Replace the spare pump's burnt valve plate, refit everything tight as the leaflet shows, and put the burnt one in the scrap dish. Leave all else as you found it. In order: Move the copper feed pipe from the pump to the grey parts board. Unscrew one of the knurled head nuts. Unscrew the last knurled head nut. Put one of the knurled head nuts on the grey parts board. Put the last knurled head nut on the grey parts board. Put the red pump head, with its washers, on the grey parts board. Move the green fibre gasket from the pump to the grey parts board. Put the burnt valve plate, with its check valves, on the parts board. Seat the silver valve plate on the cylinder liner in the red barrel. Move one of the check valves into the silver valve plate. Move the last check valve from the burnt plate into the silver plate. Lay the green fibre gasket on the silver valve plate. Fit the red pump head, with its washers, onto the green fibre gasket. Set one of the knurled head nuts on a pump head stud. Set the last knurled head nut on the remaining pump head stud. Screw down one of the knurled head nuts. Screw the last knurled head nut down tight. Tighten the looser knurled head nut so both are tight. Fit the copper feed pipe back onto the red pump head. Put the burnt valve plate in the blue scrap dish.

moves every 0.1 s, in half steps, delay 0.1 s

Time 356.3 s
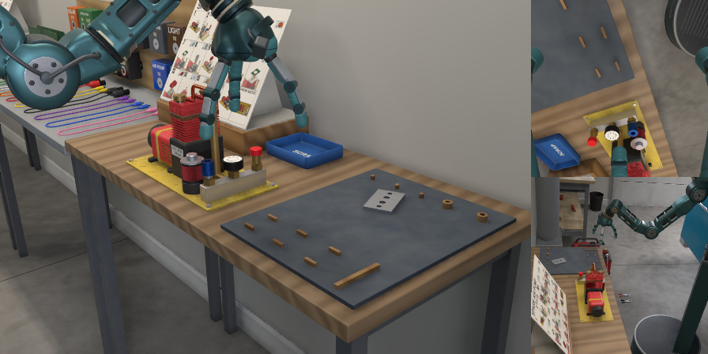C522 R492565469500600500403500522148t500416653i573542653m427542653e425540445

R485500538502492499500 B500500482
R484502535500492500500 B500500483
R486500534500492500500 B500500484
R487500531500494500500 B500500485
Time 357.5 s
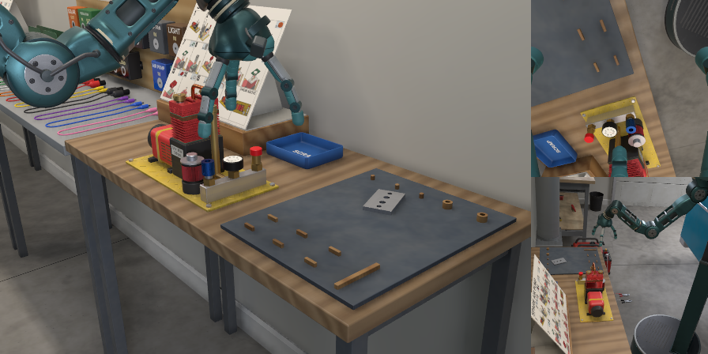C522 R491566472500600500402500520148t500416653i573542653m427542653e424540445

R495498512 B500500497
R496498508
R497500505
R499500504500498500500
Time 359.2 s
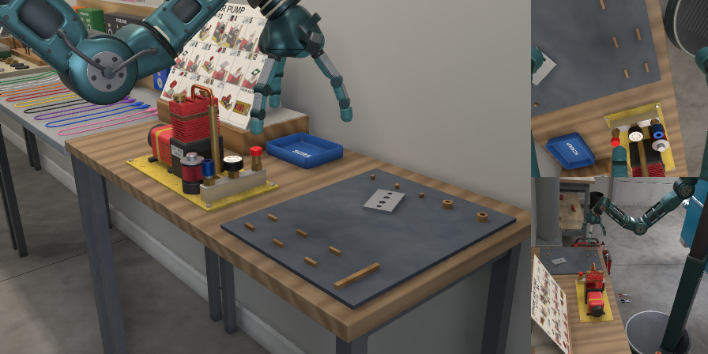C522 R516565473500600500402500518148t500416653i573542653m427542653e454540446

B565500502
B566500502
B565500502
B561500501
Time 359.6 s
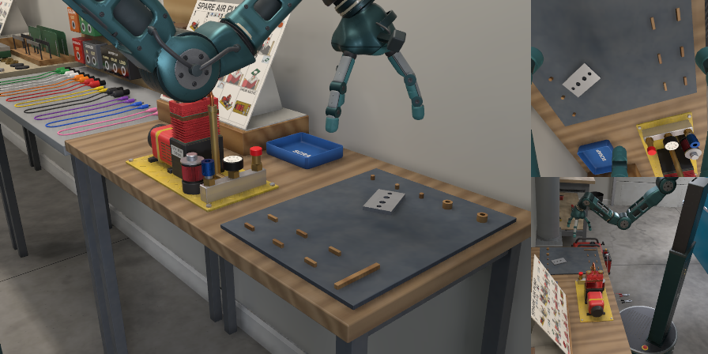C522 R545565473500600500402500518148t500416653i573542653m427542653e482540445

B556500501
B548500501
B540500501
B530500501
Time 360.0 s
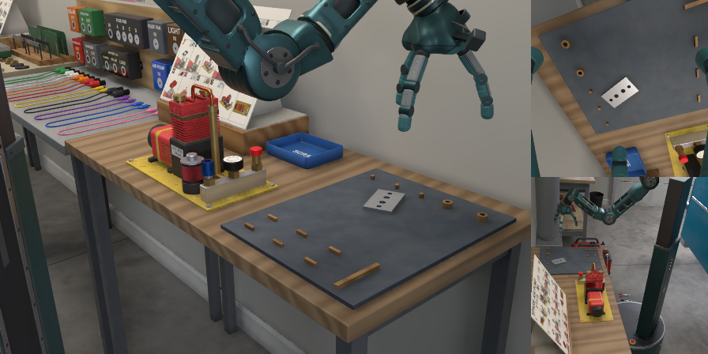C522 R568566473500600500402500518148t500416653i573542653m427542653e504540445

B520500500
hold
hold
hold
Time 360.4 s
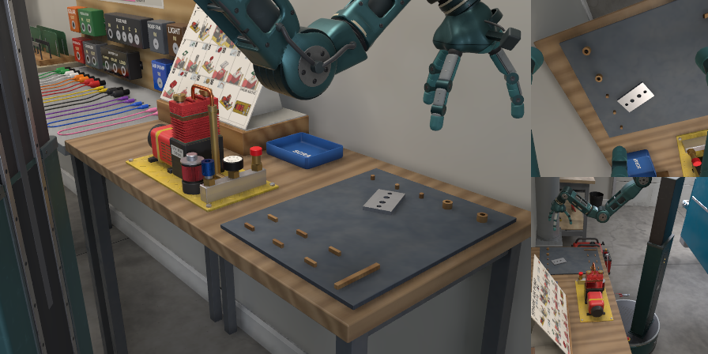C522 R576566473500600500402500518148t500416653i573542653m427542653e509540445

hold
hold
hold
hold
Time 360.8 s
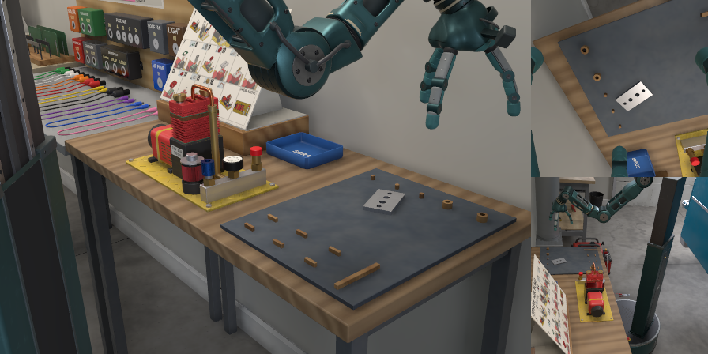C522 R574565473500600500402500518148t500416653i573542653m427542653e509540445

hold
hold
R459498523500492500500t500504500i496498500m504498500
R423498547500482500500t500510500i492495500m508495500
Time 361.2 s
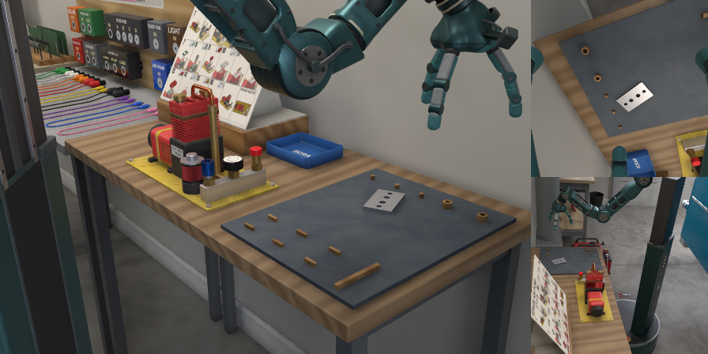C522 R574565474500600500401500517148t500416653i573542653m427542653e507541445

R409500556500480500500t500512500i490494500m510494500
R408498554500480500500t500510500i491495500m509495500
R408498554500480500500t500507500i491495500m509495500
R408498554501480502500t500505500i491495500m509495500
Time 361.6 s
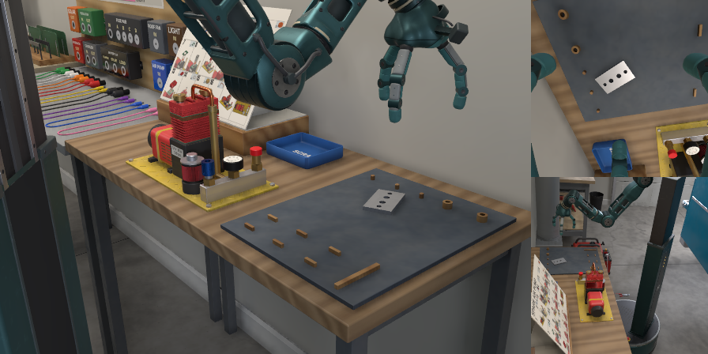C522 R554565486501600500400501502124t500429653i561535653m439535653e496545449

R408498554499480503500t500505500i491495500m509495500
R410498555499480503500t500506500i491495500m509495500
R409498556501480502500t500507500i490494500m510494500
R409498556501480502500t500508500i490494500m510494500
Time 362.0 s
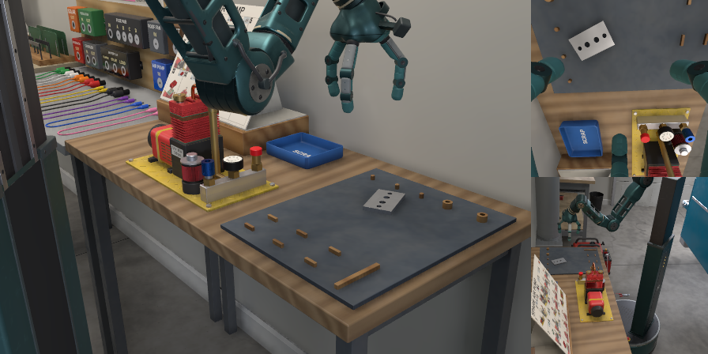C522 R534565498500600500401500487103t500437653i550529653m450529653e486547453

R410498553501480502500t500508500i490494500m510494500
R410498553500480500500t500508500i490494500m510494500
R410498553500480500500t500508500i490494500m510494500
R409498556501480502500t500508500i489494500m511494500
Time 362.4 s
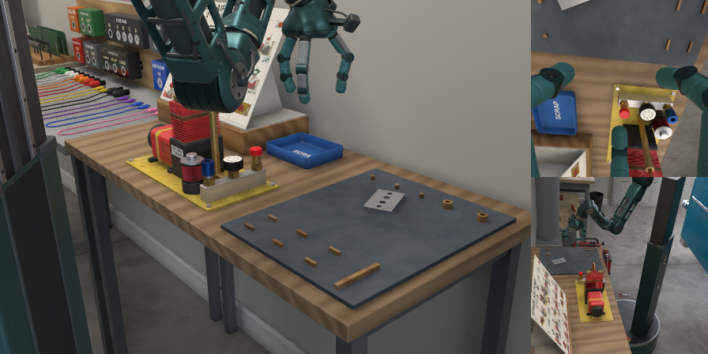C522 R514564510501600499404501472078t500447653i538522653m462522653e477547458

R409498556501480502500t500511500i490494500m510494500
R410496553501480502500t500512500i495497500m505497500
R410494553501480502500t500512500i497498500m503498500
R409494556503480501500t500502499i497498499m503498499
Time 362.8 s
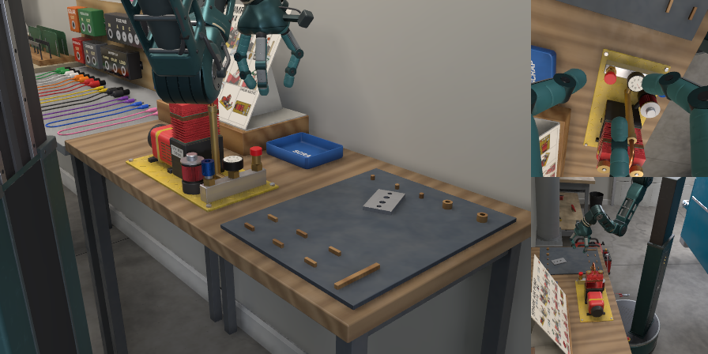C522 R494563523500600499410500457054t500460653i528516653m472516653e469544464

R408492554502480499500t500509497i486492495m514492495
R408490554500480500500t500503500i499500500m501500500
R410490555501480502500t500504501
R416492552501482502500t500499501i504502501m496502501
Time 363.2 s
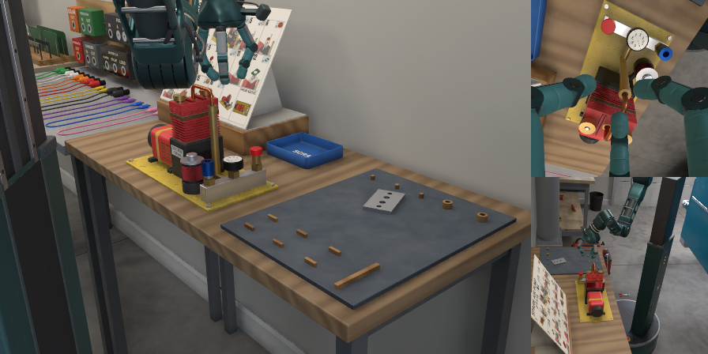C522 R474562535501600499417500444039t500467652i522513651m478513651e460539471

R449494531501488502500t500502500i503502500m497502500
R484498509i502501500m498501500
hold
R503500497
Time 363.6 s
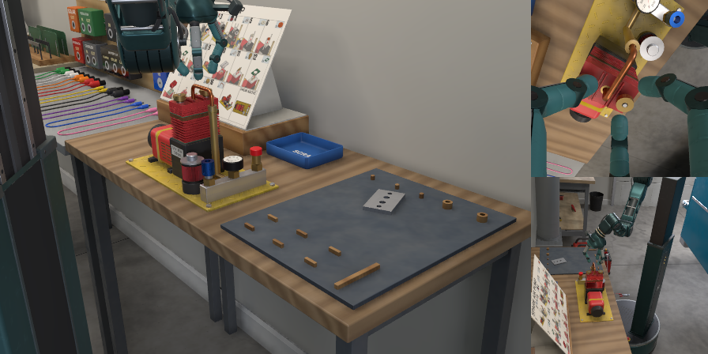C522 R465561541500600499421500438045t500468652i526515652m474515652e457536473

hold
hold
Rt500514500
hold
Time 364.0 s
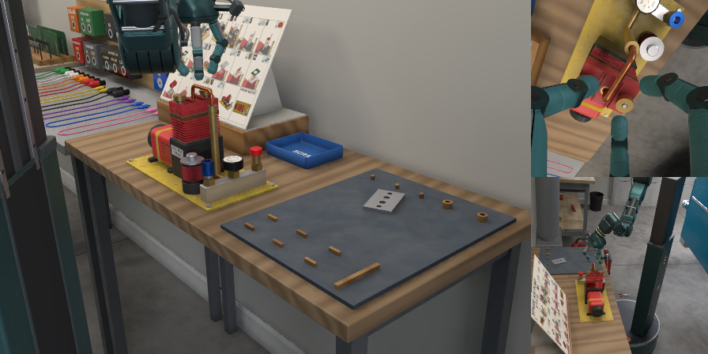C522 R465561541500600500421500438045t500469652i527515652m473515652e457537473

hold
Rt500503500
hold
hold
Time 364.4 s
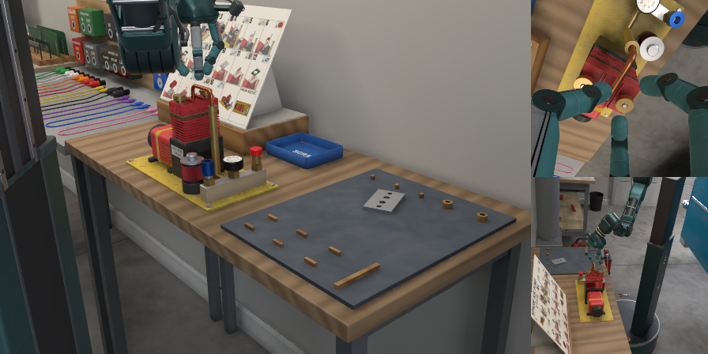C522 R465561541500600500421500438037t500482652i527515652m473515652e457537473

hold
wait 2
R504518501
R508534504
R505534503
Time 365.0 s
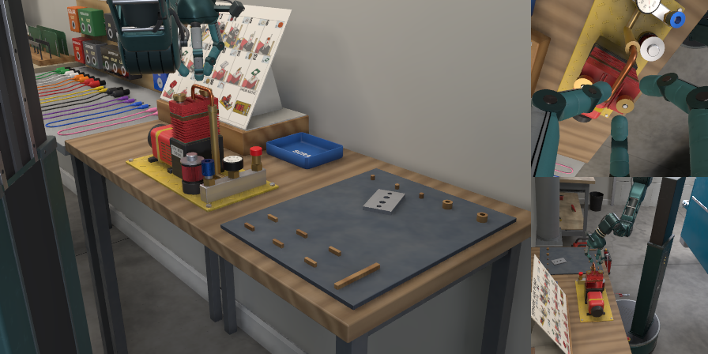C522 R466564541500600500421500438037t500482652i527515652m473515652e457538472

R503524501502500499500
R500520500
R500516500
R500508500
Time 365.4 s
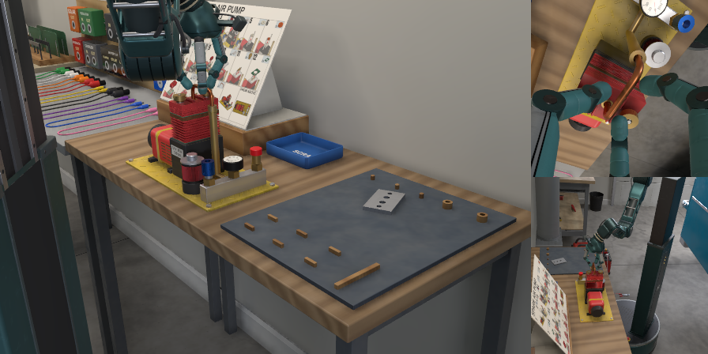C522 R466569541500600500421500438037t500482652i527515652m473515652e458539470

hold
R500500500
hold
Rt500511499i491495500m509495500
Rt500515497i493496502m507496502
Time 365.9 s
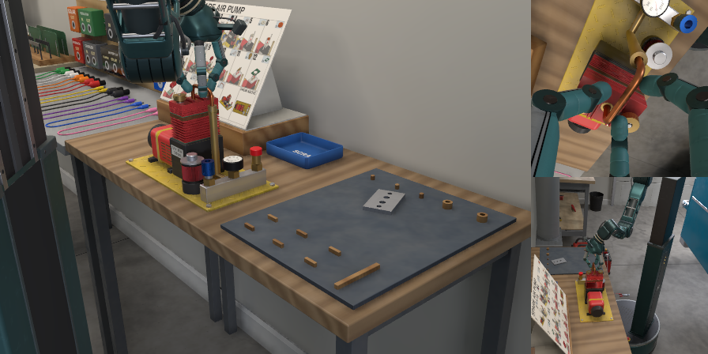C522 R466570541500600500421500438033t500484652i526515652m474515652e458539470

Ri493496502m507496502
Rt500508497i492496501m508496501
Rt500511495i492495500m508495500
Rt500514493i490494499m510494499
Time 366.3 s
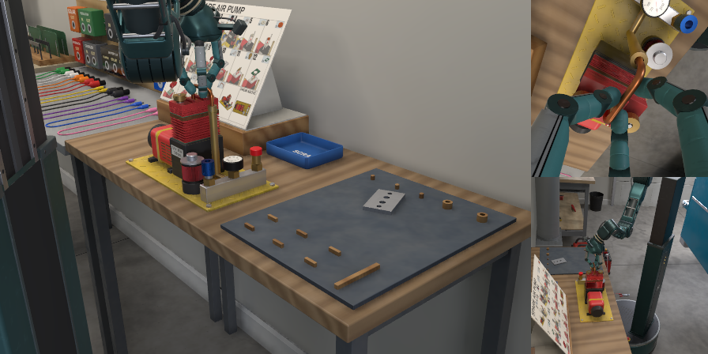C522 R466570541500600500421500438018t500493652i519511655m481511655e458539470

Ri490494498
Ri492495498
Rm506496498
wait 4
R499498498
hold
hold
R499494498
R499490498
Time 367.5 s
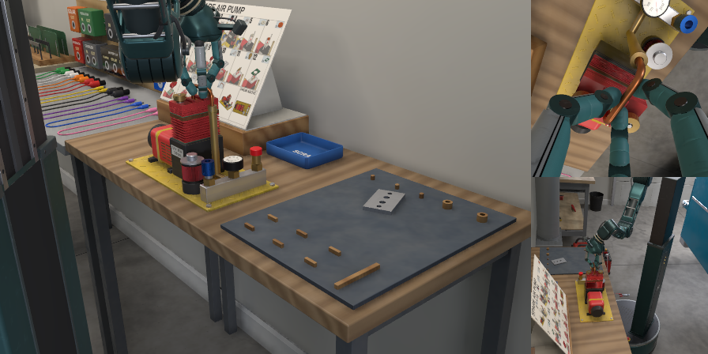C522 R466570541500600500421500438015t500493652i518510657m482510657e458539470

R497488499
R499484498
R499484496
R499490498
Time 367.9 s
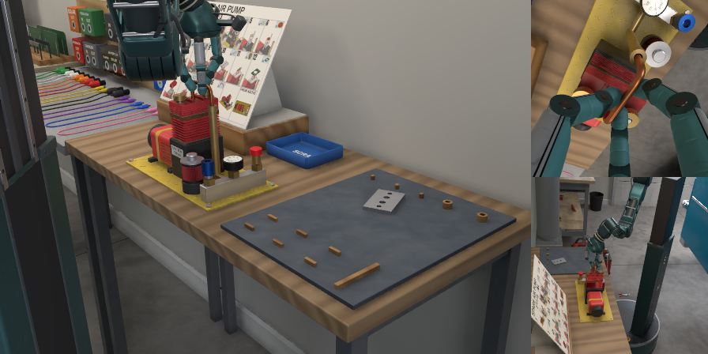C522 R466567541500600500421500438015t500494652i518510657m482510657e457539471

R500492500
R501490502
R500486500
R501480497
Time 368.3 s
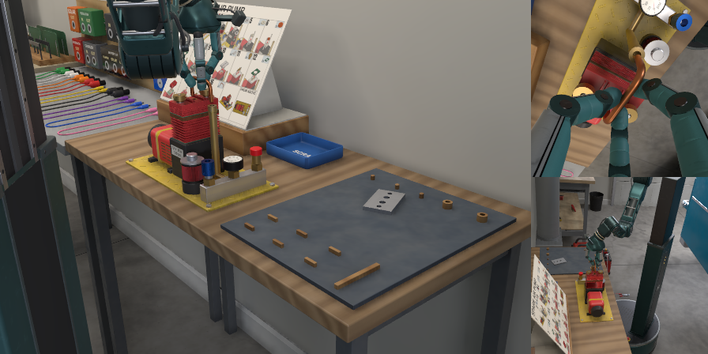C522 R466565541500600500421500438015t500494652i518510657m482510657e457538472

R501476497
R500476500
R500486500
hold
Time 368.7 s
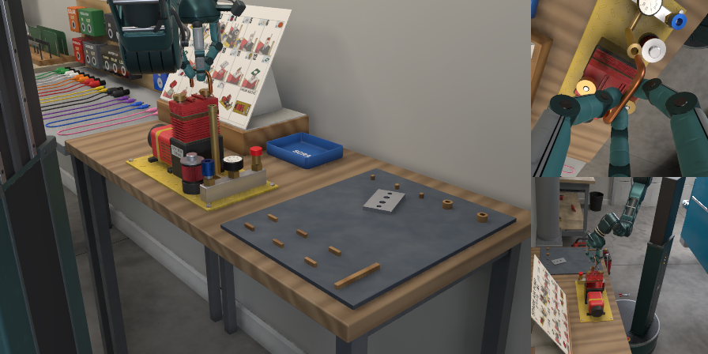C522 R466560541500600501421500438015t500494652i518510657m482510657e457537473

R500500500
hold
R504498499
R525492492500502500500
R550486484500504500500
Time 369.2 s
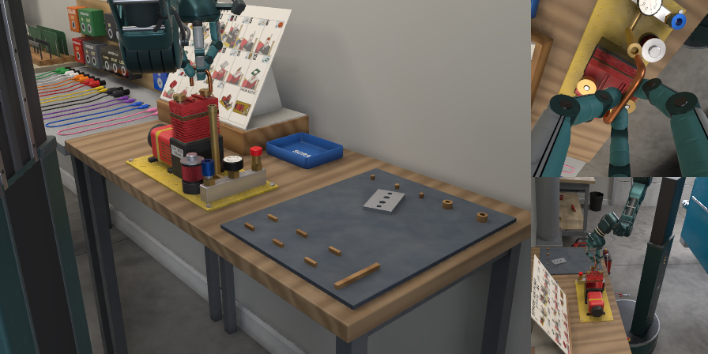C522 R467560541500600500421500438015t500494652i518510657m482510657e458537473

R574490475500506500500
R589500470498508501500
R597504468498508501500
R597506468500508500500
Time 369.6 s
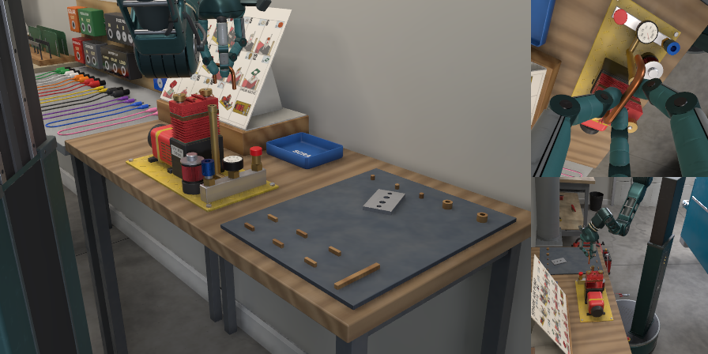C522 R484559535500600500418500443015t500494652i518510657m482510657e467539470

R593510471500508500500
R593516471500508500500
R593520469500508500500
R593522469500508500500
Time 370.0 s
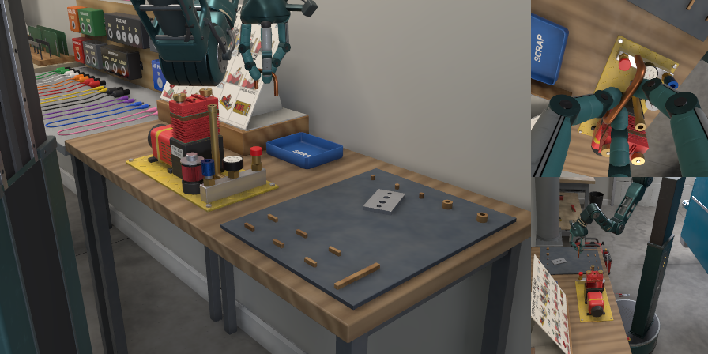C522 R505562528499600500415499448015t500494652i518510657m482510657e477541466

R593526469499506498500
R591528469500508500500
R589526470500508500500
R592526471502508499500
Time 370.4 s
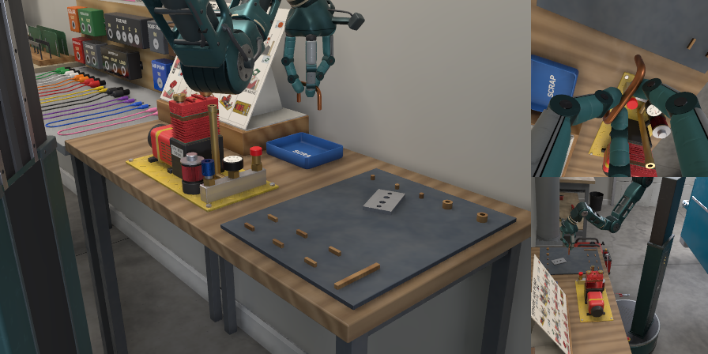C522 R525567521498600500412498453015t500494652i518510657m482510657e486542461

R592526471502506499500
R593526469499508498500
R593526469499508498500
R592528471500508500500
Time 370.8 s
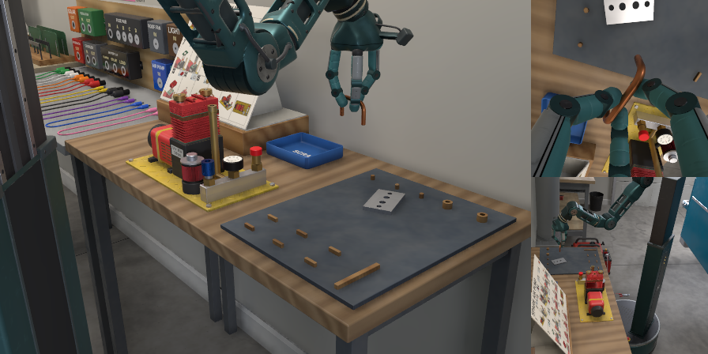C522 R545573514499600500409499458015t500494652i518510657m482510657e495541458

R592526471502508499500
R591526469502506499500
R591526469499506498500
R585526471499508498500
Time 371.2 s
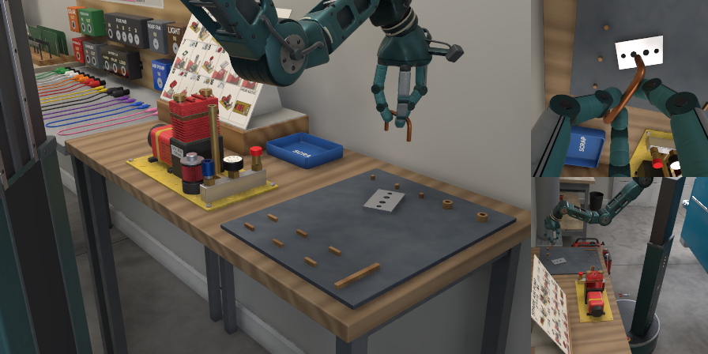C522 R565580508498600500407498462015t500494652i518510657m482510657e506536456

R552514484
R517504495
hold
hold
